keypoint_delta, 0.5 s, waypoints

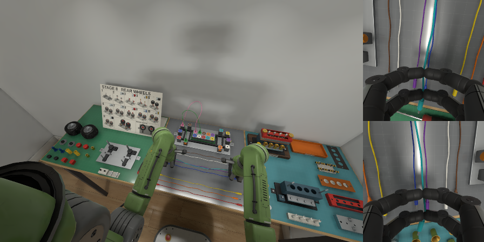R 266 722 295, -1 99 16, 23 -16 96, 0, tips 18 -7 132, 18 5 133, -18 6 132, -18 -6 132. L -57 718 363, 7 99 15, -14 16 -98, 0, tips 18 7 131, 18 -6 132, -18 -7 132, -18 7 132. Base. Camera 1639, 0 75 67, 100 0 0

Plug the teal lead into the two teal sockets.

R529450553451486538460484535t500505497i500491495m500492495r500507496 L504442549559488511550485520t500495497i500510493m500510494r500491495 B500500500
